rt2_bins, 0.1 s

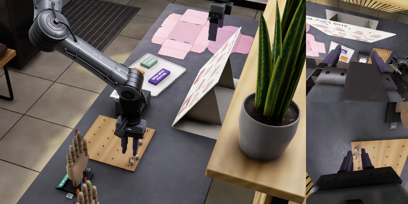R 409 -466 85, 1 -11 -99, -99 -13 0, 27. L 575 -54 377, 0 0 -100, 0 -100 0, 94. Base. Camera 821 -1441 1163, -25 73 -63, 94 35 3

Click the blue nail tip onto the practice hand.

0 128 129 125 127 128 129 181 128 128 128 128 128 128 0 128 128 128
